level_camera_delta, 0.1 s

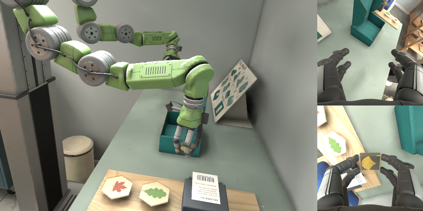R 124 427 636, 1 100 0, 51 0 86, 46, tips 18 -31 146, 18 31 146, -18 31 146, -18 -31 146. L 95 352 1202, 2 64 -77, -90 -33 -29, 99, tips 19 58 147, 18 -58 147, -18 -58 147, -18 57 147. Base. Camera 1381, 3 41 91, 100 -7 0

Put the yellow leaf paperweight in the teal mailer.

R467504543501484501485t500518495i500475492m500475492r500525492 L501501500500500500501t500500500i500500500m500500500r500499499 B500500500
